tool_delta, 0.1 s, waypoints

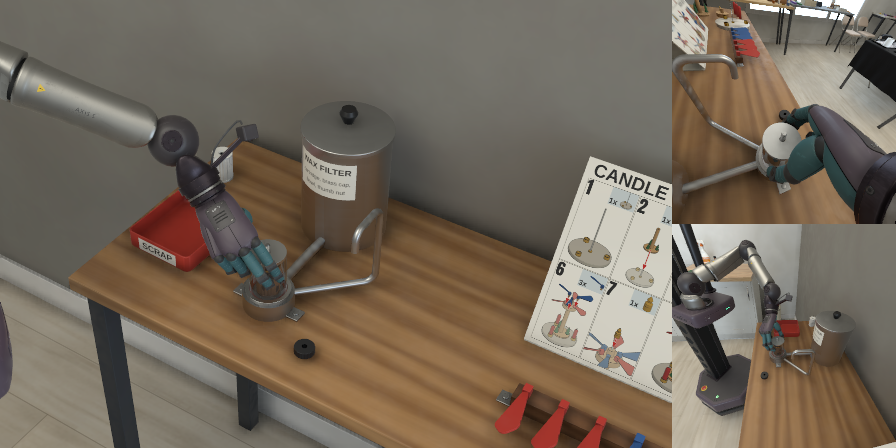R -76 1046 1143, 41 90 16, 35 0 -93, 62, tips 15 7 125, 24 86 126, 6 82 125, -10 40 66, -21 39 60. Base. Camera 1133, 2 64 76, 100 -3 0

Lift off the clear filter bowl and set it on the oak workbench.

R500500500500500500495t500503500i500496500m500500500r500500500l500500500 B500500500
